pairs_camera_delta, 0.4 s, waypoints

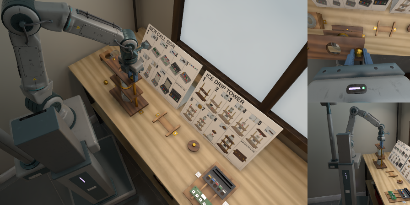R -99 -119 1045, 2 53 85, 74 56 -37, 26. Base. Camera 1095, -1 -54 -84

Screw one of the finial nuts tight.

position x=+0 y=-1 z=+0 rotation rx=+0.9 ry=+27.5 rz=+44.6 grip=-6 | base forward=-1 left=+0 turn_left=+0.0
